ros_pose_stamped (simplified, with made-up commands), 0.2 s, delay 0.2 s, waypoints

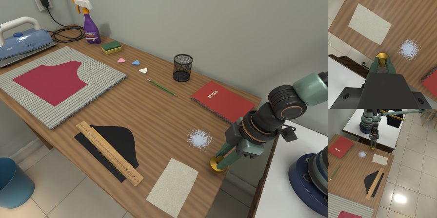R 282 160 865, 21 12 -97, 49 -87 0, 21. Camera 287 435 1304, 38 -56 -73, -82 -58 2
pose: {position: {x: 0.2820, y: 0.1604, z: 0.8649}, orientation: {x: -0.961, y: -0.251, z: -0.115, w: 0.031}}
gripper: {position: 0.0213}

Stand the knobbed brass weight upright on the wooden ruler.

pose: {position: {x: 0.2938, y: 0.1658, z: 0.8649}, orientation: {x: -0.960, y: -0.252, z: -0.114, w: 0.030}}
gripper: {position: 0.0003}
